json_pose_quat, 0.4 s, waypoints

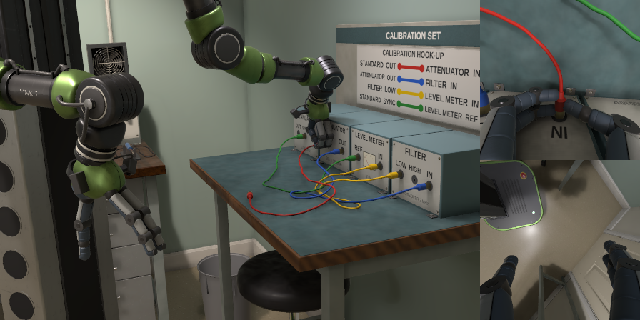R 215 -233 928, 23 -2 -97, 97 -9 23, 126, tips 0 -75 146, 12 74 147, -12 74 147. L 321 645 893, 2 2 -100, -63 78 0, 6, tips 0 12 125, 12 -9 130, -12 -12 129. Base. Camera 707 -903 1257, -37 90 -24, 93 37 -5
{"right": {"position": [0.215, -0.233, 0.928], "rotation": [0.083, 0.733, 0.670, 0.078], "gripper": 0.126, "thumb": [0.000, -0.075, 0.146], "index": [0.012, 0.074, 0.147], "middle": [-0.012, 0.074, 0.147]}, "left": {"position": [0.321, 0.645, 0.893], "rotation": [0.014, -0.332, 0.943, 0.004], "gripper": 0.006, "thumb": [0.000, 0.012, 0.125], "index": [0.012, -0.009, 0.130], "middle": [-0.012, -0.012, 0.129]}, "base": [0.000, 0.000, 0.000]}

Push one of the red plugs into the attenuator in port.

{"right": {"position": [0.215, -0.232, 0.928], "rotation": [0.083, 0.733, 0.671, 0.077]}, "left": {"position": [0.319, 0.644, 0.894], "rotation": [0.017, -0.332, 0.943, 0.006], "gripper": 0.000, "thumb": [0.000, 0.002, 0.119], "index": [0.012, 0.002, 0.124], "middle": [-0.012, -0.001, 0.123]}}
